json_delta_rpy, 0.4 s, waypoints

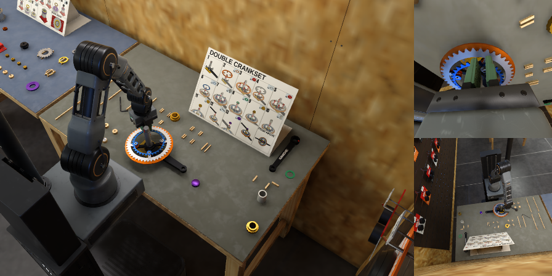R 393 75 75, 0 0 -100, 95 -32 0, 14. Base. Camera -302 -723 1273, 51 36 -78, 58 -82 0

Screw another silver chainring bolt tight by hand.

{"arm": {"position": {"x": -7.1, "y": 0.9, "z": 0.6}, "rotation": {"roll": 0.0, "pitch": 0.0, "yaw": 27.1}}, "base": {"forward": -0.2, "left": 0.0, "turn_left": 0.0}}
